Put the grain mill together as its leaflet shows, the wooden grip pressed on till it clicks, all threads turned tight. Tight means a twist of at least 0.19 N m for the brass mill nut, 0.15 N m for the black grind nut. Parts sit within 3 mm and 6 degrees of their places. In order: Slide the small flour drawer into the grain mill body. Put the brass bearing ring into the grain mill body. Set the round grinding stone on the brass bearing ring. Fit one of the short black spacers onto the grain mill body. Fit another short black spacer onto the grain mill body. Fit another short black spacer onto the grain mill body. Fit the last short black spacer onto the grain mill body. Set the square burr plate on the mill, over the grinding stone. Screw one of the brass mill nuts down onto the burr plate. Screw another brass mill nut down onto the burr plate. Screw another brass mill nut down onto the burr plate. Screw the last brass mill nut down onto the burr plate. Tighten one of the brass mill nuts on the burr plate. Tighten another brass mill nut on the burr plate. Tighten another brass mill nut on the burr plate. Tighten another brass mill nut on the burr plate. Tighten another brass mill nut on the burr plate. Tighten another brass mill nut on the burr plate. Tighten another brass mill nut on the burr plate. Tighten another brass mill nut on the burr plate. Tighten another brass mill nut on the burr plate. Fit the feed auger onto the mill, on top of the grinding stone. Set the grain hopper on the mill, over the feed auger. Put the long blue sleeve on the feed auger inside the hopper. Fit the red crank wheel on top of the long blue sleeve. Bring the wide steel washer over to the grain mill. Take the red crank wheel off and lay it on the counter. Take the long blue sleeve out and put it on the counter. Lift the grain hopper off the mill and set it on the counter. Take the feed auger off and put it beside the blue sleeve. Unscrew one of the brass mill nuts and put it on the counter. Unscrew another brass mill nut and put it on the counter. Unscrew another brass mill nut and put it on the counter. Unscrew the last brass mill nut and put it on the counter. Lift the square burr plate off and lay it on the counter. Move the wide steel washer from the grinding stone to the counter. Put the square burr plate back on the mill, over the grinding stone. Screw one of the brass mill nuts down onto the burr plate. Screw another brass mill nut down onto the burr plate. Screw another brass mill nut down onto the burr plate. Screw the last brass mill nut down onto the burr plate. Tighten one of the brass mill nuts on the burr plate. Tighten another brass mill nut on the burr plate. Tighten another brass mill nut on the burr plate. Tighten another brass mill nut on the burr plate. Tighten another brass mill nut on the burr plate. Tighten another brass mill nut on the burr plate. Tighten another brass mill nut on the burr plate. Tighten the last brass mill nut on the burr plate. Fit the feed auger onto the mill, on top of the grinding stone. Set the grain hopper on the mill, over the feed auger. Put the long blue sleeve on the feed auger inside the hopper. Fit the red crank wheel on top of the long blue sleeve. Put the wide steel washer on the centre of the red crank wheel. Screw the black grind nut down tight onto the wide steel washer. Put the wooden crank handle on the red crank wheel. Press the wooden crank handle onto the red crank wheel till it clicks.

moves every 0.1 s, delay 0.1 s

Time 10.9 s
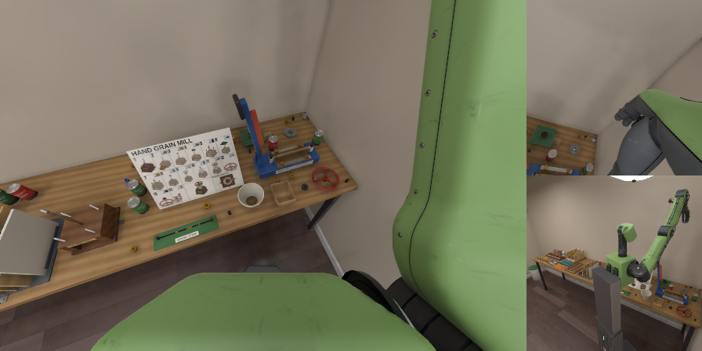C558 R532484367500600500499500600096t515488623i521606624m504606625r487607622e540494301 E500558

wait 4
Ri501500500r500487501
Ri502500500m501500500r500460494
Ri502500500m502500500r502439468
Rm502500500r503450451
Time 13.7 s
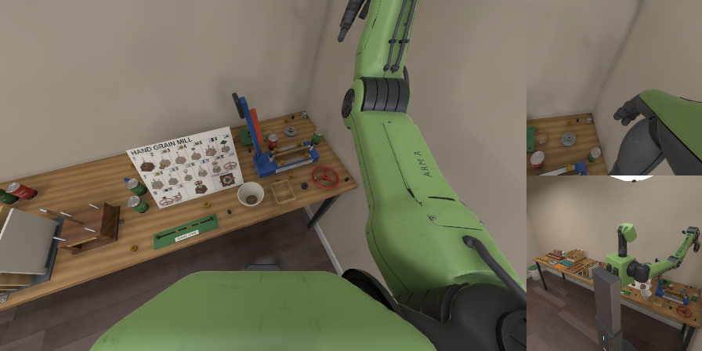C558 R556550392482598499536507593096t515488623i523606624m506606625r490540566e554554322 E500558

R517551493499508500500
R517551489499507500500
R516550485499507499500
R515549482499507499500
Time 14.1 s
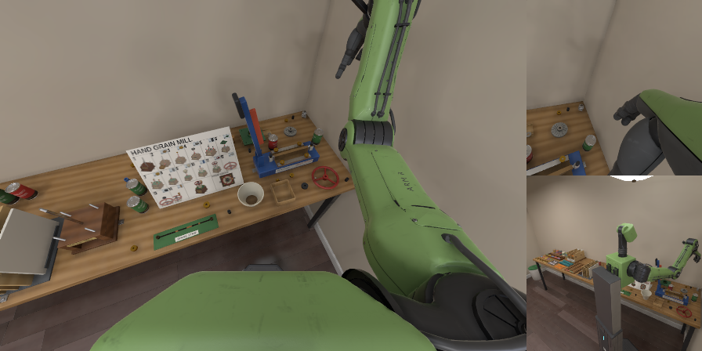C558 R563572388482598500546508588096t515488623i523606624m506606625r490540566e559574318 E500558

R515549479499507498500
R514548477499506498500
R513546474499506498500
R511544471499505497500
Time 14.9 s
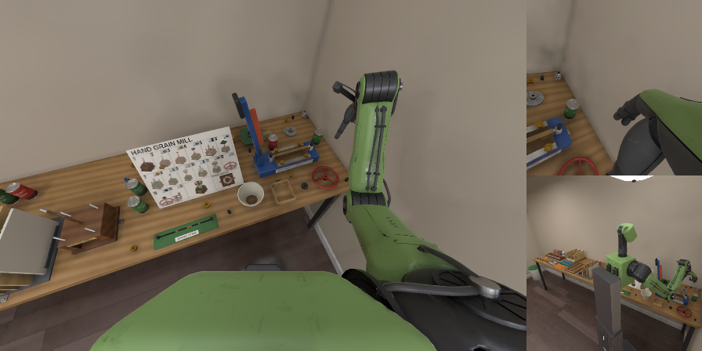C558 R574612363490599502562505579096t515488623i523606624m506606625r490540566e570613290 E500558

R504533457499502496500
R502531455499502497500
R500527453499501497500
R499525452499500497500
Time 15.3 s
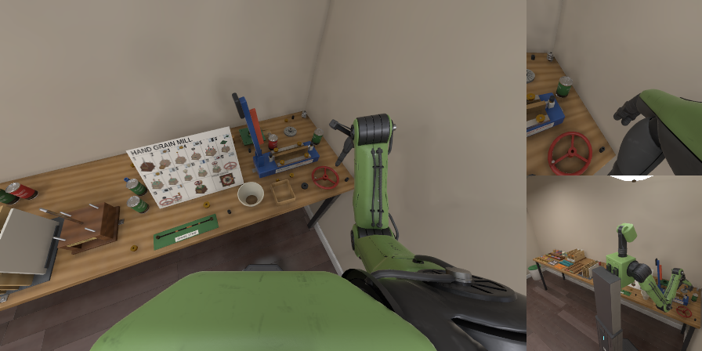C558 R576624347494600502564502577096t515488623i523606624m506606625r490540566e575622275 E500558

R497521450499500497500
R495517449499499498500
R493513452499498498500
R493510457
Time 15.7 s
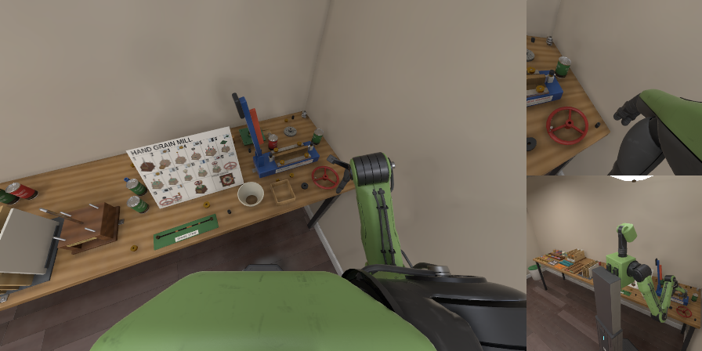C558 R575633324499600501563500578096t515488623i523606624m506606625r490540566e581627247 E500558

R495506471499499499500
R497503488
R498501499499500500500
hold
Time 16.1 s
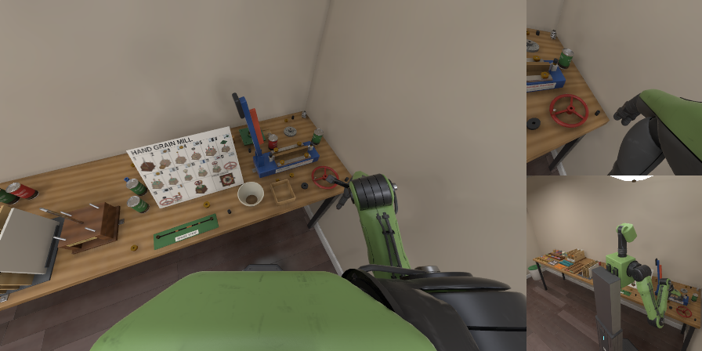C558 R574634316499600501562500579096t515488623i523606624m506606625r490540566e583627240 E500558

hold
B500500497
B500500490
B500500480
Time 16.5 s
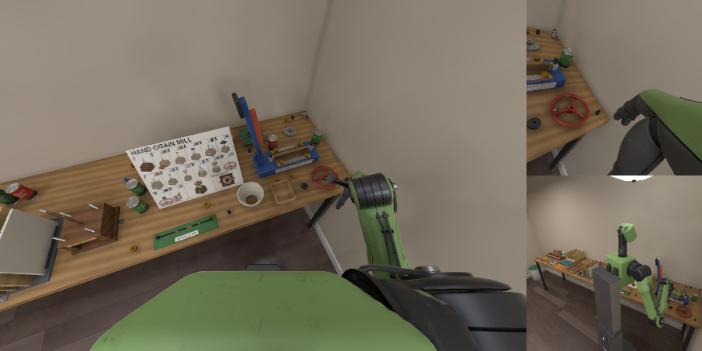C558 R573634316499600500562500578096t515488623i523606624m506606625r490540566e583627240 E500558

R501500500 B500500471
B500500462
B500500454
R500500499 B500500446
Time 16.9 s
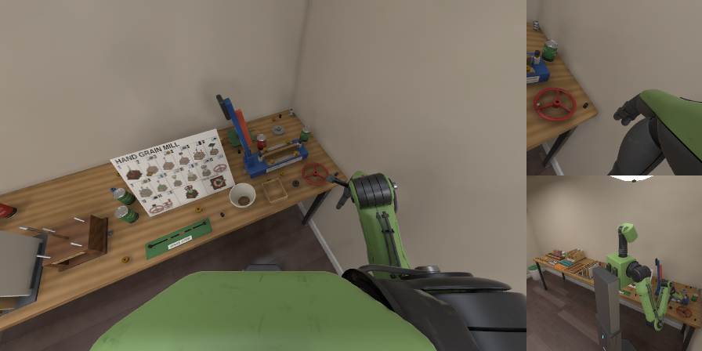C558 R574634316499600500562500578096t515488623i523606624m506606625r490540566e583627240 E500558

B500500439
B500500433
R500499499 B500500428
B500500423
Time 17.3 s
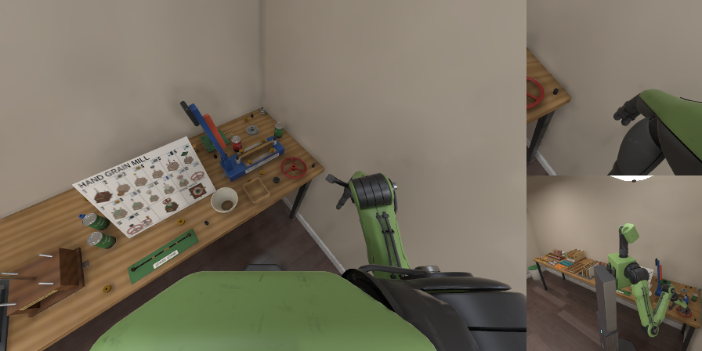C558 R574634316499600500562500578096t515488623i523606624m506606625r490540566e583627242 E500558

B500500419
B500500417
B500500416
R500500500 B500500415
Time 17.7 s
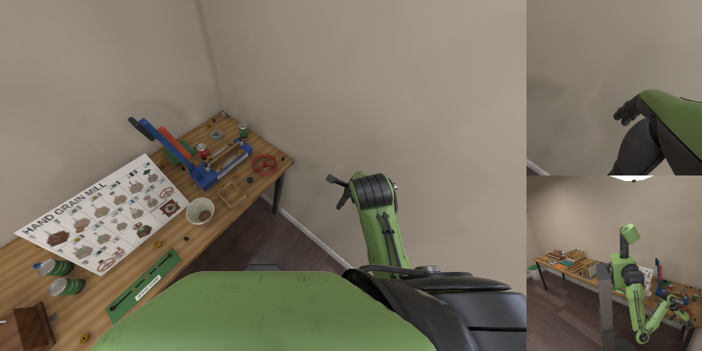C558 R574634316499600500562500578096t515488623i523606624m506606625r490540566e583627242 E500558

B500500416
B500500417
B500500420
B500500424
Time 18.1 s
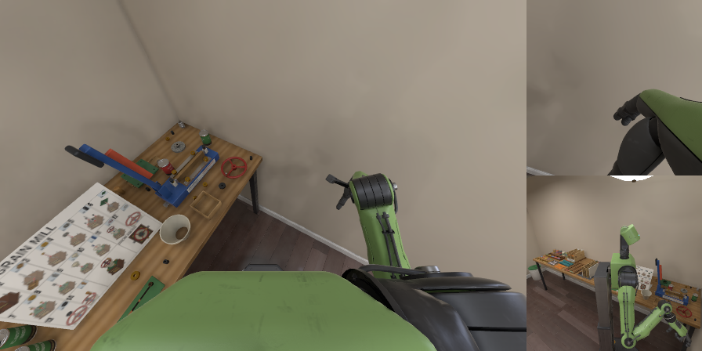C558 R574634316499600500562500578096t515488623i523606624m506606625r490540566e583627240 E500558

B500500430
B500500435
B500500442
B500500449
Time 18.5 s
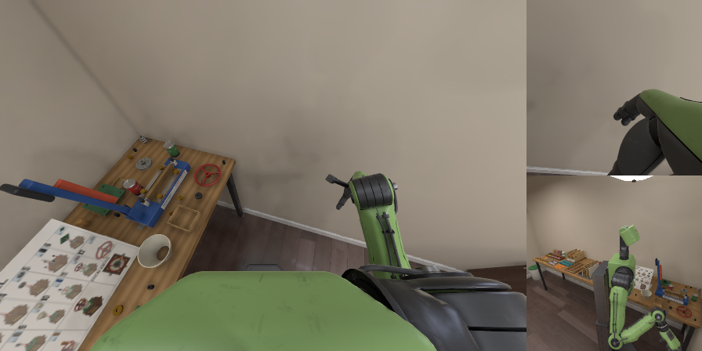C558 R574634316499600500562500578096t515488623i523606624m506606625r490540566e583627240 E500558

B500500457
B500500465
R499500501 B500500474
B500500484
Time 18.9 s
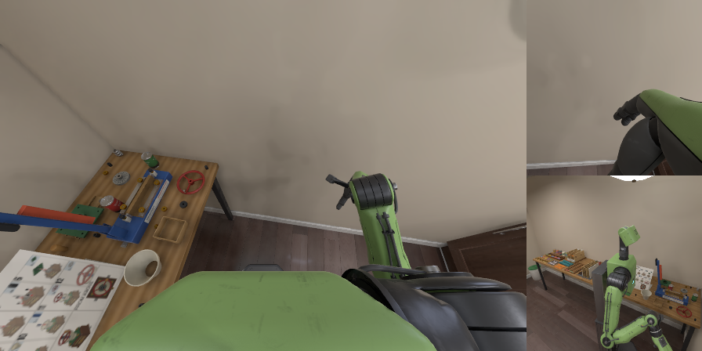C558 R574634316499600500562500578096t515488623i523606624m506606625r490540566e583627241 E500558

B500500493
B496500499
B489500502
B480500503
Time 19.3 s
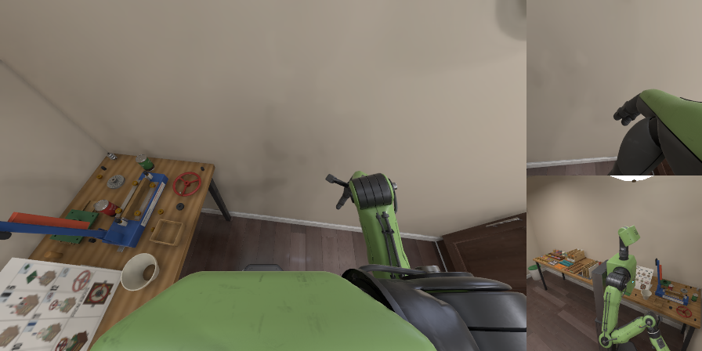C558 R573634316499600500562501578096t515488623i523606624m506606625r490540566e583627240 E500558

B472500504
B464500505
B457500507
B450500507
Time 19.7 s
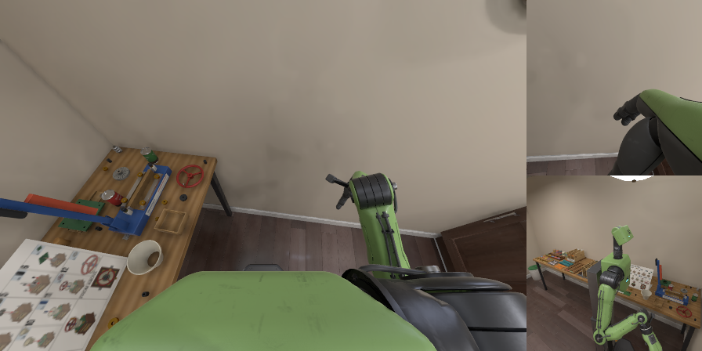C558 R573634316499600500562501578096t515488623i523606624m506606625r490540566e583627242 E500558

B444499508
B438499509
B434499508
B431500507
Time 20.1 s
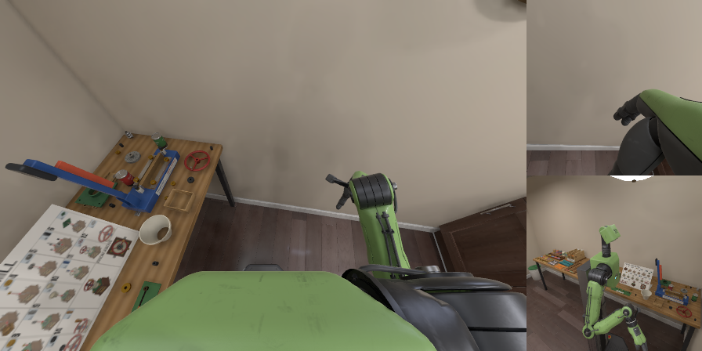C558 R573634316499600500562501578096t515488623i523606624m506606625r490540566e583627243 E500558

B428500508
B427499510
B427499511
B428499509
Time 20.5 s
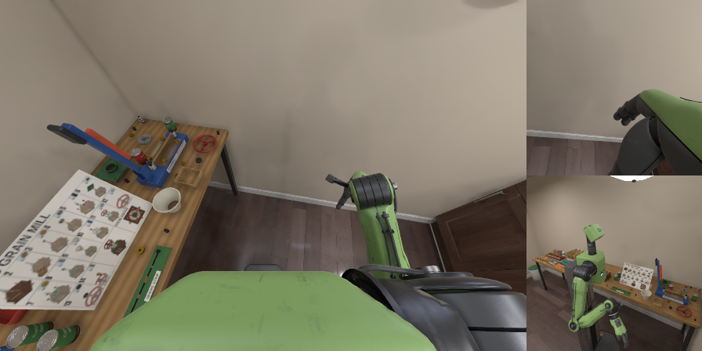C558 R573634316499600500562500578096t515488623i523606624m506606625r490540566e583627243 E500558

B429499508
B432499508
B437500507
B442500507
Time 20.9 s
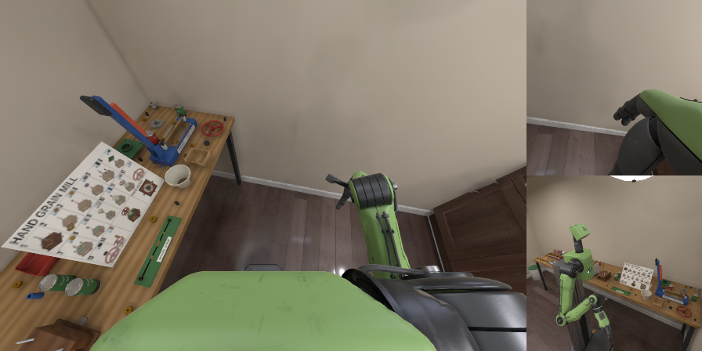C558 R573634316499600500562500578096t515488623i523606624m506606625r490540566e583627240 E500558

B447500508
B453499507
B460500505
B468500503
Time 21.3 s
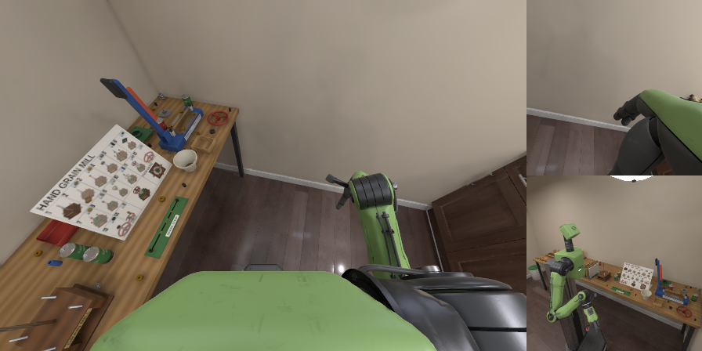C558 R573634316499600500562500578096t515488623i523606624m506606625r490540566e583627242 E500558

B477500502
B485500503
hold
B499500506
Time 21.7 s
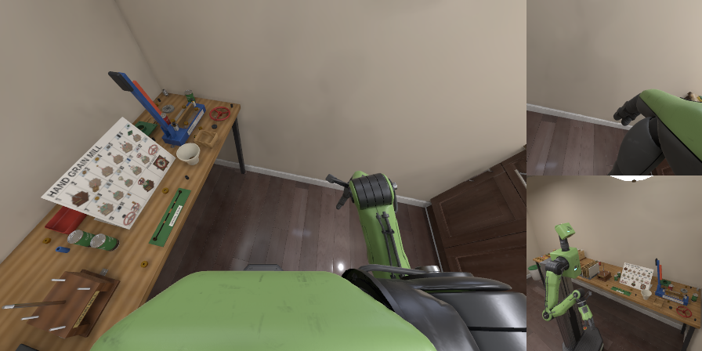C558 R573634316499600500562500578096t515488623i523606624m506606625r490540566e583627241 E500558

B501500516
B500500529
B500500541
R498499500 B500500552
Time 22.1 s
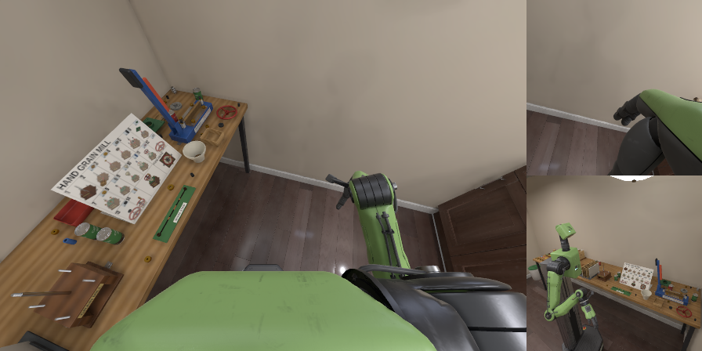C558 R573634316499600500562500578096t515488623i523606624m506606625r490540566e583627238 E500558

B500500562
B500500569
B500500574
R499500500500499500500 B500500578
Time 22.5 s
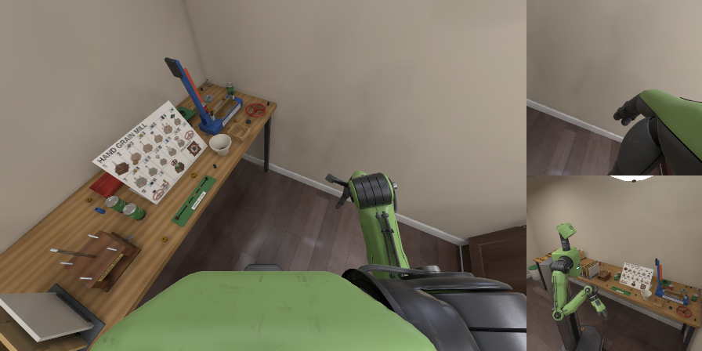C558 R573634316499600500562501579096t515488623i523606624m506606625r490540566e583627240 E500558

R499500500 B500500580
R499500500500500500500 B500500580
B500500577
B500500573
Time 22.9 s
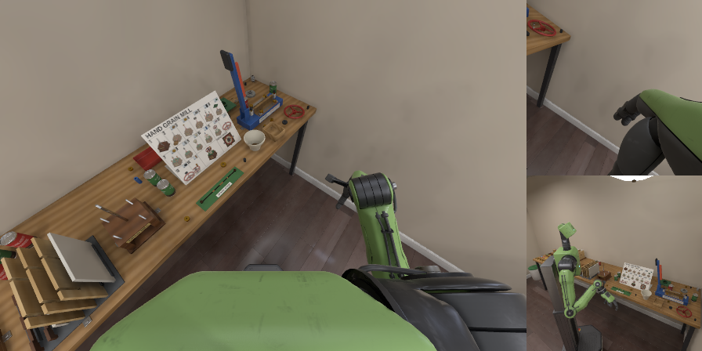C558 R573634316499600500562501579096t515488623i523606624m506606625r490540566e583627238 E500558

B500500567
B500500559
B500500549
R500500499 B500500537
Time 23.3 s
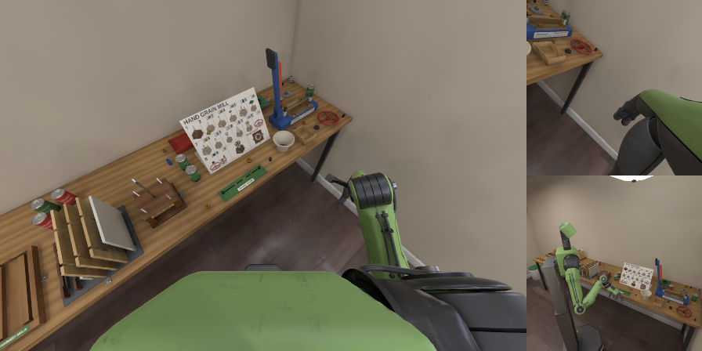C558 R573634316499600500562501579096t515488623i523606624m506606625r490540566e583627240 E500558

B500500526
R501500499 B500500513
B503500506
B512500509
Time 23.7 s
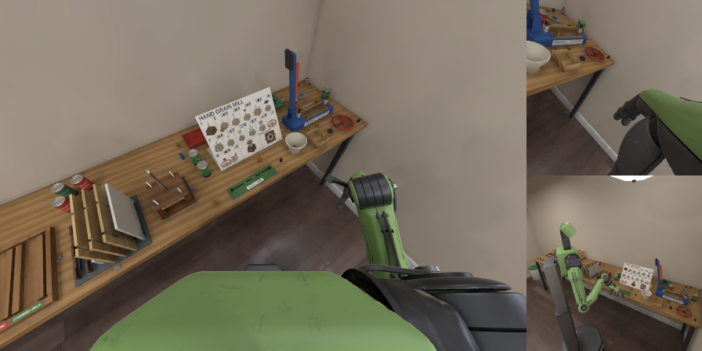C558 R573634316499600500562500579096t515488623i523606624m506606625r490540566e583627240 E500558

B525500520
B538501530
B549502539
B557502545
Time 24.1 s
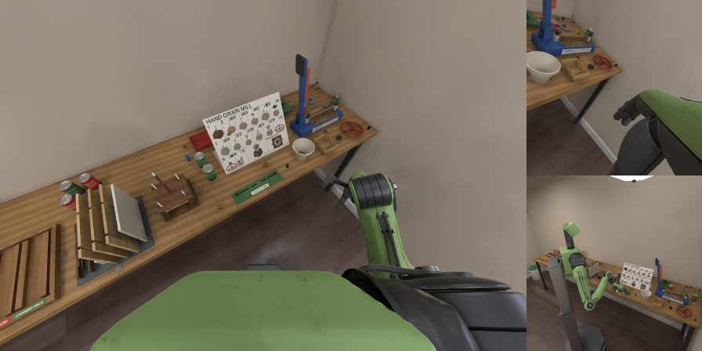C558 R573634316499600500562500579096t515488623i523606624m506606625r490540566e583627241 E500558

R499500503 B562503549
B565503552
B566503552
B564503549
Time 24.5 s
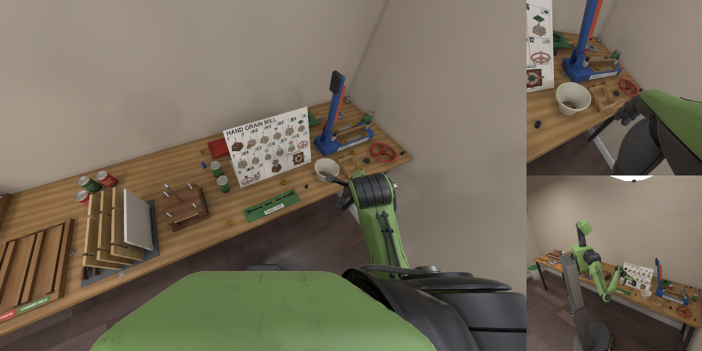C558 R573634316499600500562500579096t515488623i523606624m506606625r490540566e583627236 E500558

R499500500 B559503546
B551502540
B542501531
B530501523
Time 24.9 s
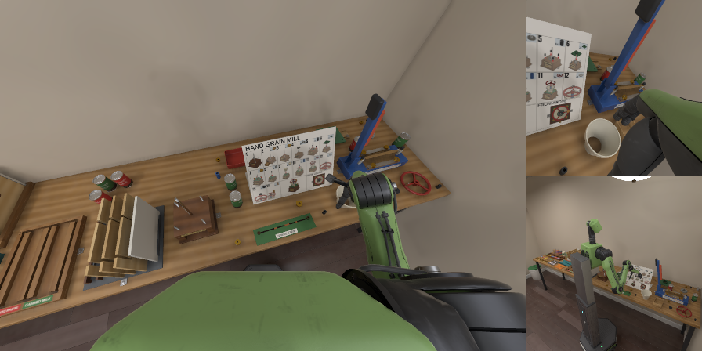C558 R573634316499600499562501579096t515488623i523606624m506606625r490540566e583627236 E500558

B517501514
R501499496
hold
hold
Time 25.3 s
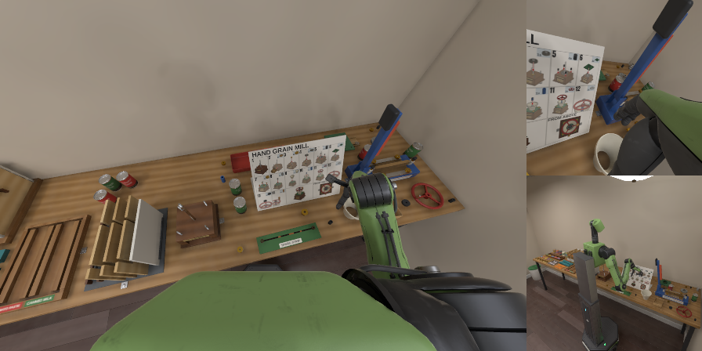C558 R573634316499600500562501579096t515488623i523606624m506606625r490540566e583627239 E500558

hold
hold
R511509513499505500500
R523516521498509500500
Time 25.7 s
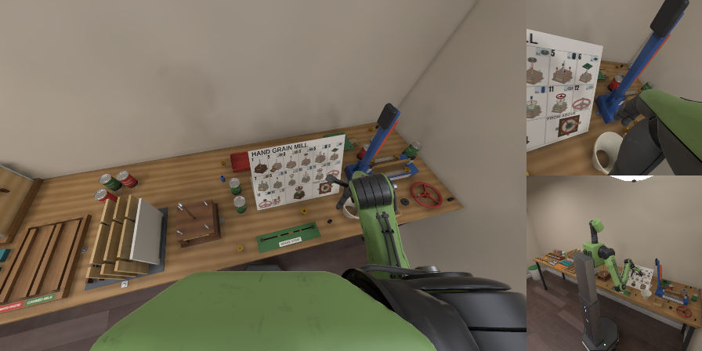C558 R574635316499600500562500578096t515488623i523606624m506606625r490540566e583627240 E500558

R533521526498513499500
R539523527498515499500
R543524527498516499500
R545522524498516499500
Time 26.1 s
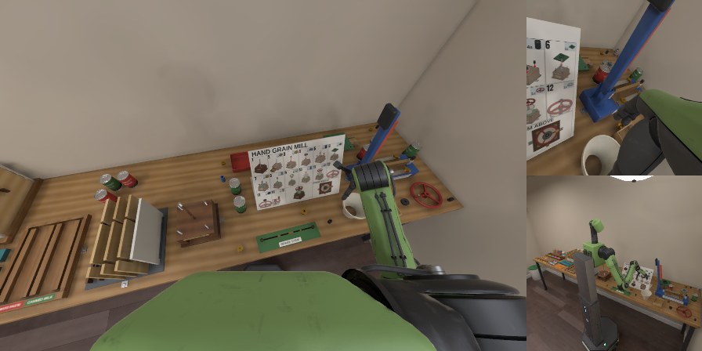C558 R588644327500600496576503565096t515488623i523606624m506606625r490540566e586625246 E500558

R547521520499517499500
R549520516500517499500
R551519513500518499500
R553517509500518498500
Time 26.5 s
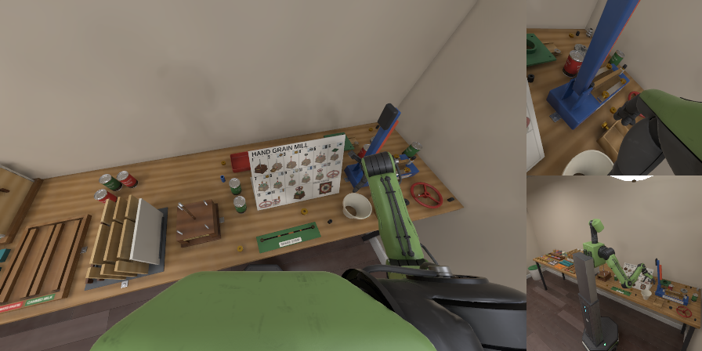C558 R610654336499600494591503541096t515488623i523606624m506606625r490540566e592620256 E500558

R553516505500518498500
R553515501500518498500
R551513497500518498500
R548511493501517498500
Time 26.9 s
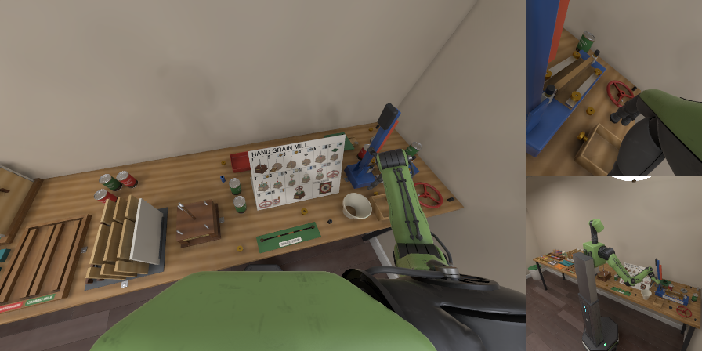C558 R629660338499600494598502520096t515488623i523606624m506606625r490540566e595616261 E500558

R540508492501514498500
R530505492501511499500
R516502495500506499500
hold
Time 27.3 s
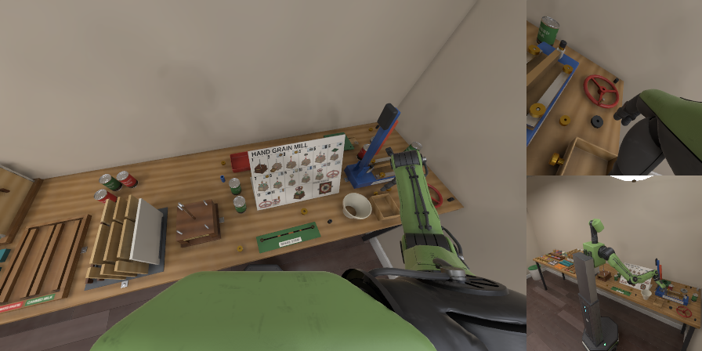C558 R644664336499600494600501501096t515488623i523606624m506606625r490540566e598611266 E500558

hold
hold
R500500499
hold
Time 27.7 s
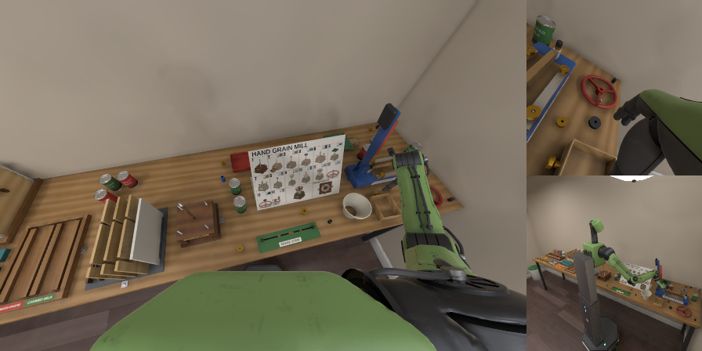C558 R644663335500600494600500500096t515488623i523606624m506606625r490540566e599611266 E500558

hold
R500500500
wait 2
R500502500
R500509500e500509500
R499517500e500518500
